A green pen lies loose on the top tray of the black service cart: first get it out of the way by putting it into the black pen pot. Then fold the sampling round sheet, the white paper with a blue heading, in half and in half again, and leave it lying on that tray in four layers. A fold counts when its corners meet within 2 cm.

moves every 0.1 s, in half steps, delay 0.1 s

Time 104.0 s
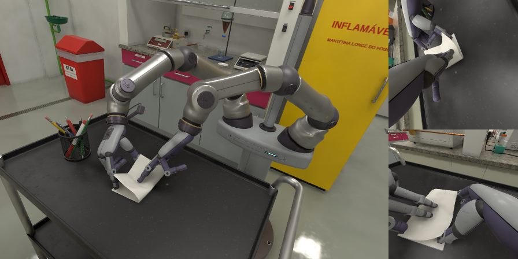C531 R459621376544588482455505411062t520495637i528611638m506536599r489531588 L501613366531587462593465496034t561386582i534340604m506330611r490475588

R480484509512500525500
R480480509512500528500
R487470505509500522500
R496464502507500515500
R501462499506500511500
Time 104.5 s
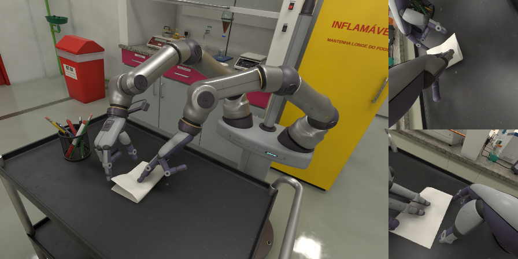C531 R455613378525596491454503411062t519495637i528611638m506536599r489531588 L501613366531587462593465496034t561386582i534340604m506330611r490475588

R504470498
R503484500
hold
hold
R500494500
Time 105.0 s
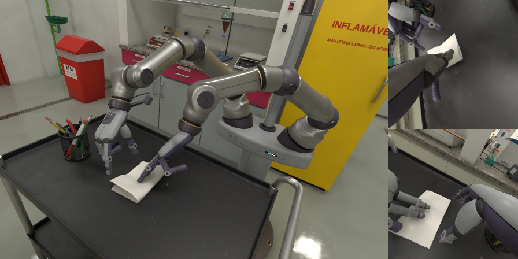C531 R455610377523597491454503411062t519495637i528611638m506536599r489531588 L501613366531587462593465496034t561386582i534340604m506330611r490475588

R500488500499500501500 L499502501501500499500
R500490500
hold
hold
R520510497500508500500
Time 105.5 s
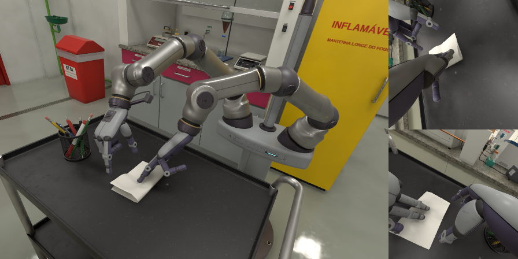C531 R456609377522597491453502412062t519495637i528611638m506536599r489531588 L500613366532587463593464496034t561386582i534340604m505330611r490475588

R538524492500514500500
R535536492500510500500
R518544495500506500500
R508540497
R501532499
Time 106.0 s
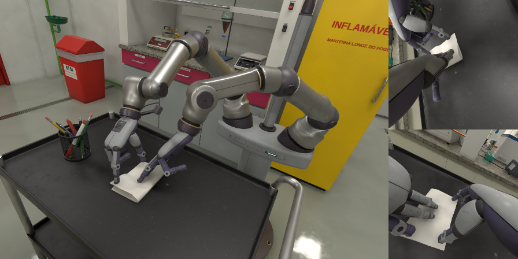C531 R462618376522597489447502415062t519495637i528611638m506536599r489531588 L500613366532587463593464496034t561386582i534340604m505330611r490475588

R500520500
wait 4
R500506500
R500508500
hold
hold
L507502493501504501500
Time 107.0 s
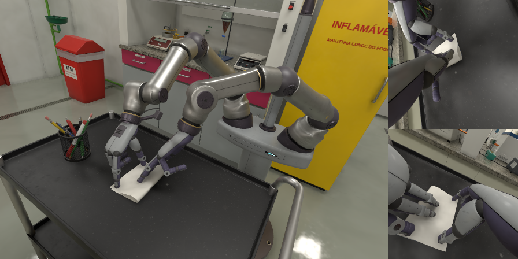C531 R462620376522597489447502415062t519495637i528611638m505536599r489531588 L500613366532587463593464496034t561386582i534340604m505330611r490475588

R501510501 L515504487501508501500
L519506483500508503500
L517506483500508503500
L518506484501506501500
L519506485501504501500
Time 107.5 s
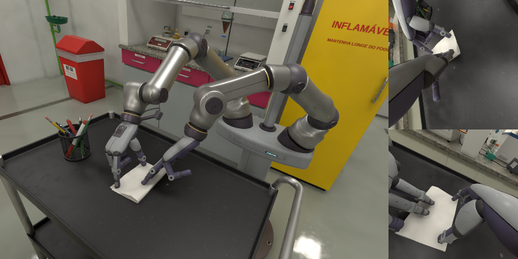C531 R462620376522597489447502415062t520495637i528611638m505536599r489531588 L505615362527588461593466489034t561386582i534340604m506330610r490475588

L520506488501502501500
L521508490501500501500
L517514491
L513522493
L507518496
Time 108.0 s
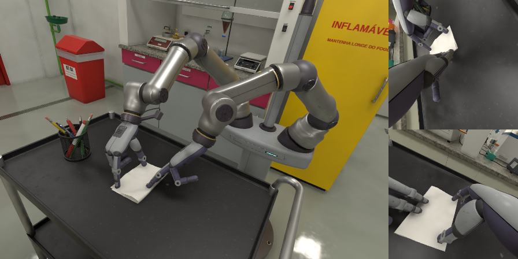C531 R462620376522597489447502415062t521495637i528611638m506536599r489531588 L509617359524589462594470488037t561386582i534338601m506327607r490475588

hold
hold
L504510498
hold
hold
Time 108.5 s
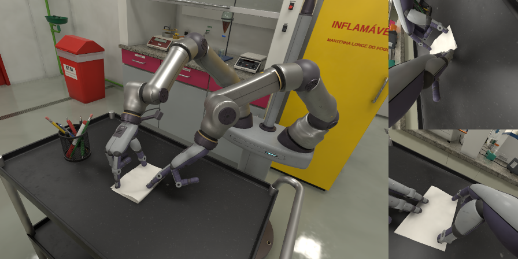C531 R462620376522597489447502415062t521495637i528611638m506536599r489531588 L509617359523590462595470487037t561386582i534338601m506327607r490475588

L500488494
L493468487
L477468475
L467480465
L472496462
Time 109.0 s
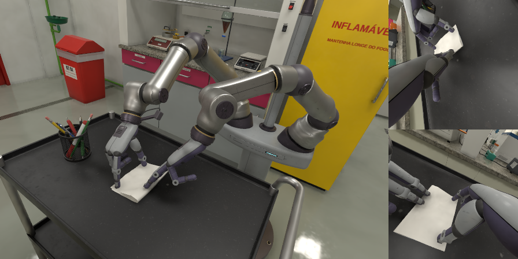C531 R462620376522597489447502415062t521495637i528611638m505536599r489531588 L505612354526589462594468488034t561386582i534340604m506330610r490475588

L481506468
L491508480
hold
hold
L504510496
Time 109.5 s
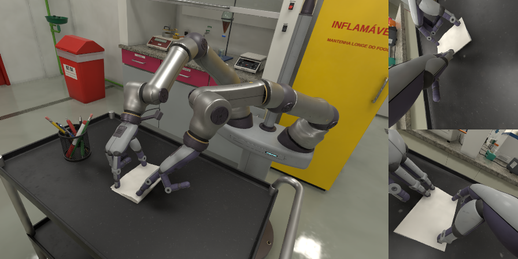C531 R462620376522597489447502415062t521495637i528611638m505536599r489531588 L503613350526589462594467488034t561386582i534340604m505330610r490475588

L508520494
L508528494
L506532497
L506528497501500499500
hold
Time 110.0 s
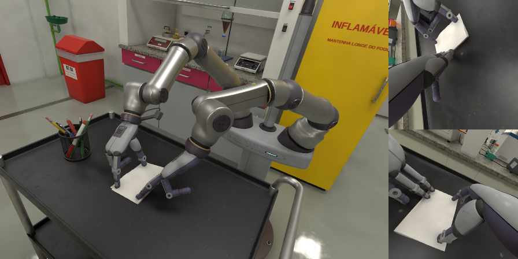C531 R462620376522597489447502415062t521495637i528611638m505536599r489531588 L504617349523590462595470488037t561386582i534338601m505327607r490475588

R499510501 L506516500
hold
hold
L509488508
L513466521
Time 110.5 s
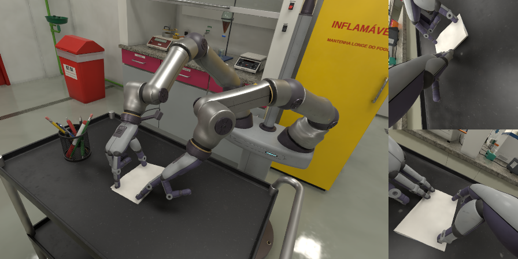C531 R462620376522597489447502415062t521494637i528611638m506536599r489531588 L505615350524590463595470488035t561386582i534339603m505329609r490475588

L518468542
L523482557
L527488564
L522492552
L511496527
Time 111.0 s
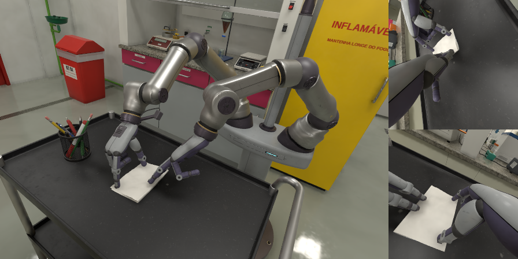C531 R462620376522597489447502415062t521495637i528611638m505536599r489531588 L510611363525589462594468488034t561386582i534340604m505330610r490475588

hold
hold
L503500506
L507498513
L515500525
L521510533
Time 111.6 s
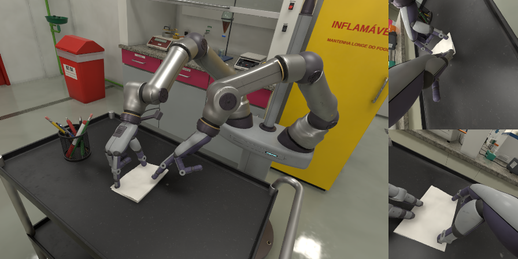C531 R462620376522597489447502415062t521494637i528611638m505536599r489531588 L512611367526589462594468488034t561386582i534340604m505330610r490475588

L522520521
L520530502
L514534494
L507534496
L504528498
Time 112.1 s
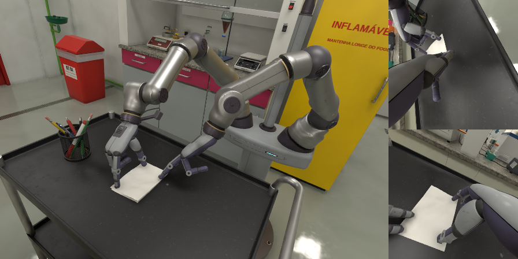C531 R462620376522597489447502415062t521495637i528611638m506536599r489531588 L516617369524589462595470488036t561386582i534339603m506328608r490475588

L503518500
hold
hold
hold
R503500500
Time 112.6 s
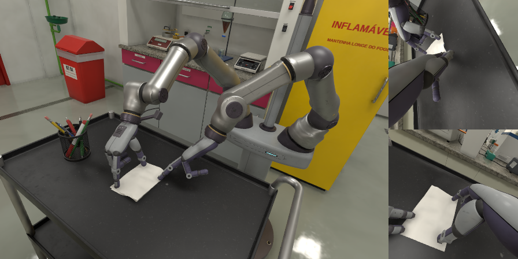C531 R462620376522597489447502415062t521495637i528611638m505536599r489531588 L515618369522590463595472488036t561386582i534339602m506328608r490475588

R503488500
R500472500
R497460503 L506510500
R496458507501500501500 L506496500
R492458514503500503500 L504478498
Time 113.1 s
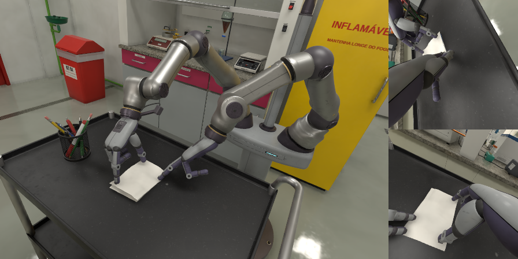C531 R461613377521597489447502415062t519495637i528611638m506536599r489531588 L516617369523590463595471488036t561386582i534339602m505328608r490475588

R489464517502498504500 L506464497
R493480510 L504472498
R499494504501500501500 L503488500
hold
hold
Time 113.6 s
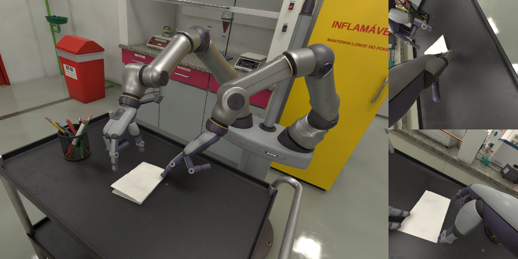C531 R460608379519598491447502415062t519495637i528611638m506536599r489531588 L517612368526589462594468488034t561386582i534340604m506330610r490475588

hold
R497488503 L501490499
R494478506 L507478496
R496482504 L517470491
R499496501501500501500 L524470487
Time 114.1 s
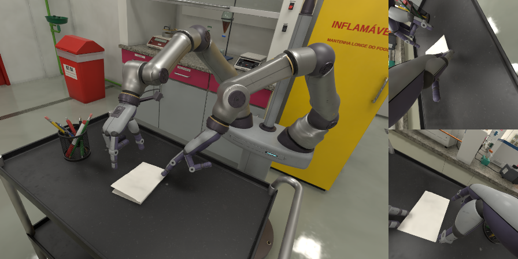C531 R459605380519598491447502415062t519495637i528611638m506536599r489531588 L519608367526589462594468488034t561386582i534340604m506330610r490475588

R500500500 L517480491
L507494498
hold
hold
R507516487499500499500 L484504482
